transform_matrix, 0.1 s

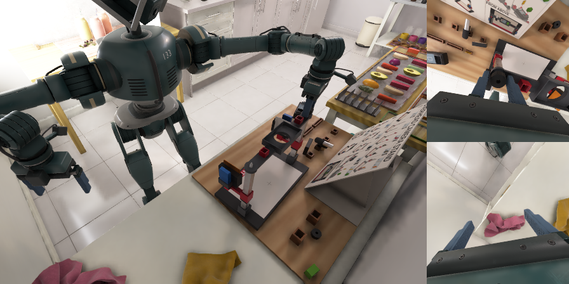R 350 -371 1018, 1 0 -100, 50 87 0, 110. L 498 387 1054, 2 -1 -100, 34 -94 1, 38. Base. Camera 854 -231 1544, -59 39 -71, 55 84 0
right matrix: -0.868 0.496 0.006 0.350 0.496 0.868 -0.004 -0.371 -0.007 -0.001 -1.000 1.018; gripper: 0.110
left matrix: 0.940 0.341 0.017 0.498 0.342 -0.940 -0.005 0.387 0.014 0.011 -1.000 1.054; gripper: 0.038
base: 0.000 0.000 0.000

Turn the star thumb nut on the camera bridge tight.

left matrix: 0.695 0.719 0.016 0.499 0.719 -0.695 -0.006 0.387 0.007 0.015 -1.000 1.054
